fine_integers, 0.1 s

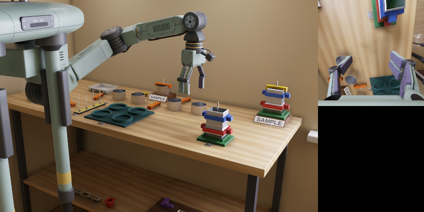R 504 -446 148, 0 -1 -100, -94 33 0, 96. Base. Camera -727 -808 483, 88 36 -30, 38 -93 1
50363,-44597,14823,18062,-25578,122,9553,0,0,0

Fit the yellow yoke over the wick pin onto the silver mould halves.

54339,-39819,14727,16910,-26439,24,9553,-23,7,0
